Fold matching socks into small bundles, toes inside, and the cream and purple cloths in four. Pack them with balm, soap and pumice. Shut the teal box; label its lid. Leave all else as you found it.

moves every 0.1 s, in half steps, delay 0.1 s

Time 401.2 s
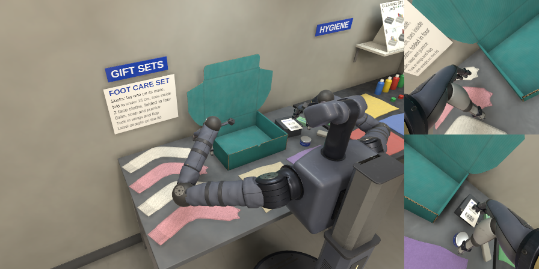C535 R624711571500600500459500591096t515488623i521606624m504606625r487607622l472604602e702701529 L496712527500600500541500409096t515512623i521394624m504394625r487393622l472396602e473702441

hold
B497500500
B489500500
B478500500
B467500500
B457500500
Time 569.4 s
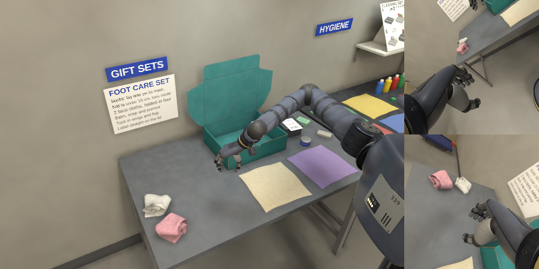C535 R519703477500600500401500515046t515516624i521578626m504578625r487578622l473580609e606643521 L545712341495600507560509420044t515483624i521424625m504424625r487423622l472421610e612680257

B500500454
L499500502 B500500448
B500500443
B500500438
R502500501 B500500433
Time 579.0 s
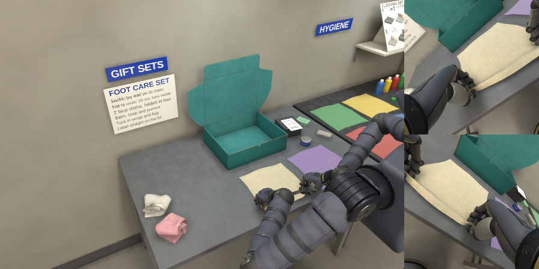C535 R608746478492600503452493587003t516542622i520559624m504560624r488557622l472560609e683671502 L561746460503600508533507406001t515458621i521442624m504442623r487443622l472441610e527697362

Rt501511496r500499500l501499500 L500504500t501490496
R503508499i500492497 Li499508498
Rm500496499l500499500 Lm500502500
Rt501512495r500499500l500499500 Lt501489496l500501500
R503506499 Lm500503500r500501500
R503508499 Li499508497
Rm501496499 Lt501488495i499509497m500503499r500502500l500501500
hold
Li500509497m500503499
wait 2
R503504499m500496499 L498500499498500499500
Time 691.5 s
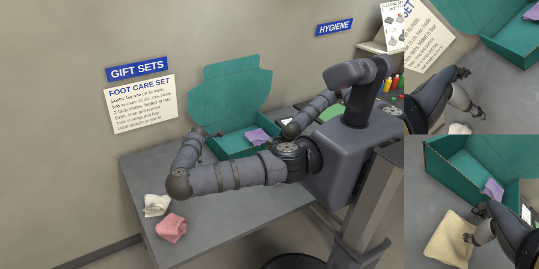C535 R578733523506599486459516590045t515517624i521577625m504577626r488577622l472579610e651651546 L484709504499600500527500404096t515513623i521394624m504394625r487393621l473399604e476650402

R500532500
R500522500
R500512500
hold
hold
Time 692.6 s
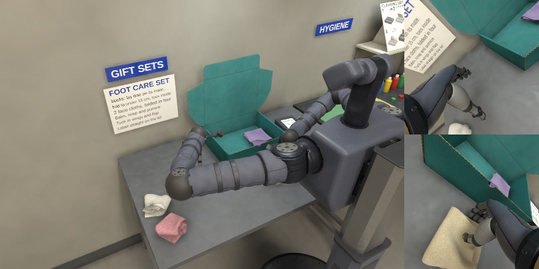C535 R578742523507599486459516590045t515517624i521577625m504577626r488577622l472579610e649657545 L484709504499600500527500404096t515513623i521394624m504394625r487393621l473399604e476650402

R501510503
R499506502
hold
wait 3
R502502501
R502504501t500501500
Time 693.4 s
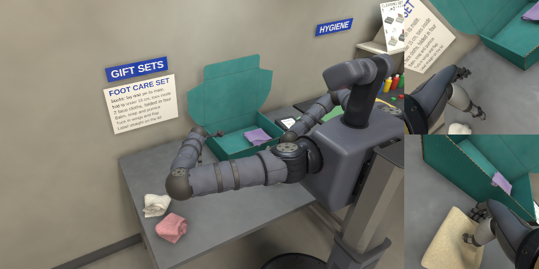C535 R578744523507599486459516590046t515516625i521577625m504577626r488577622l472579610e649658545 L484709504499600500527500404096t515513623i521394624m504394625r487393621l473399604e476650402

R501506498
hold
Rt500502500
R500504500
R500506500
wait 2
Rt500503499i500499500m500499499r500494500l500494500
R503506499t501510499i499496500m500497499
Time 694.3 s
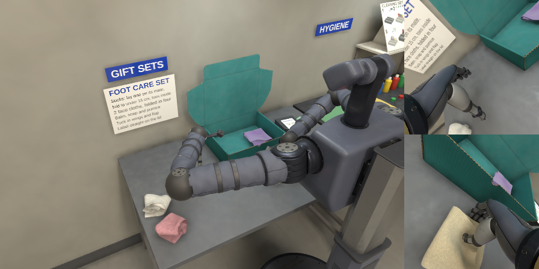C535 R578745523507599486459516590045t515516624i521577625m504577625r488577622l472579610e649659545 L484709504499600500527500404096t515513623i521394624m504394625r487393621l473399604e476650402

Rt501517497i499492499m500495499
Rt502521496i499490498m500495499
Rt502519496i500491498m500495499r500498500l500498500
Rt501514497m500495499r500496500l500496500
Rt501512497i500493499
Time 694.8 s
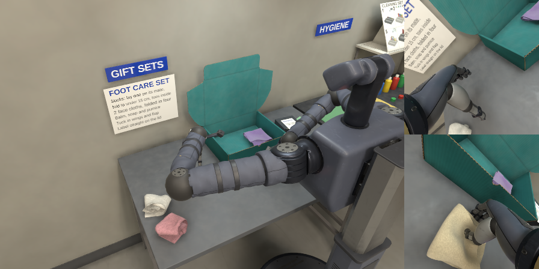C535 R578745523507599486459516590026t515529622i520569624m504571624r488571622l472573610e649659545 L484709504499600500527500404096t515513623i521394624m504394625r487393621l473399604e476650402

Rm500495500r500496500l500496500
Rt501511497i500494499m500496500
Ri500494499m500496500r500497500l500497500
R500508500t501511497i500493499
Rt501511497m500496499r500497500l501498500
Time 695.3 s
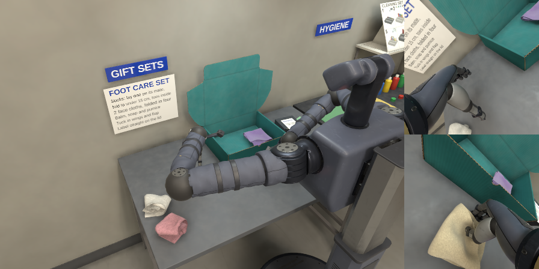C535 R578745523507599486459516590018t516533622i521566624m504566624r488566622l472568610e649659545 L484709504499600500527500404096t515513623i521394624m504394625r487393621l473399604e476650402

R501506503t501512497i500493499
Ri500493498l500498500
Rt501512497i500492498m500496499r500498500
Rt501513496l500498500
Ri500492498
hold
R500506500i500492498m500496499
Rr500499500l500499500
Ri500491498
Rt501514496
Rr500499499
Ri499491497m501496499l500499500
Rt501514496i499490497m501495499r500498500
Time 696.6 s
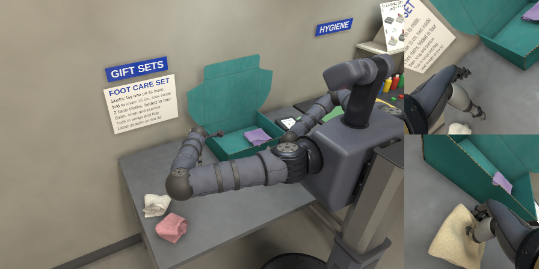C535 R578745523507599486459516590014t516535622i521564625m504563625r488560621l473562610e649659545 L484709504499600500527500404096t515513623i521394624m504394625r487393621l473399604e476650402

hold
hold
Rl500499500
hold
Rt501515495
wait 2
R501496498498500499500
R504490497496500498500
R504482495496500498500i500492498m500495499r500499500l500499500
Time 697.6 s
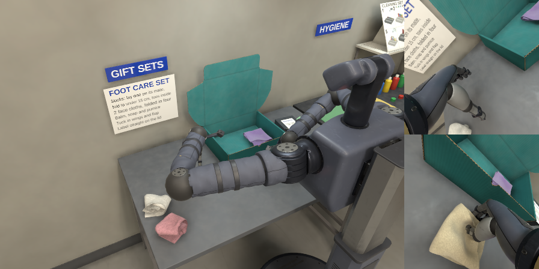C535 R578744523507599485459517590008t516538622i521561624m504562625r488559622l473561610e649658545 L484709504499600500527500404096t515513623i521394624m504394625r487393621l473399604e476650402

R504470493495500497500i500492498r500498500
R504458493493500496500t501512496i500492498
R503452495490500497500i499491498m500496499l500498500
R498450499485500495500t501513495m500496498r500498500
R497450501482500491500t501514495m500495498
